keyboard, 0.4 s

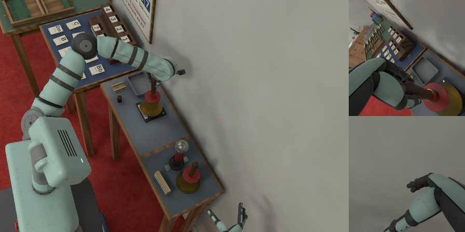R 284 1045 306, -15 31 94, 98 -6 17, 81, tips 13 -10 103, 18 89 104, 3 90 105. L 64 1201 876, 4 99 -9, 47 -10 -88, 22, tips 13 -17 105, 17 -51 106, 4 -52 106. Base. Camera 1416, 11 85 51, 99 -12 0

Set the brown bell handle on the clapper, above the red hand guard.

L> a1 f7 x15
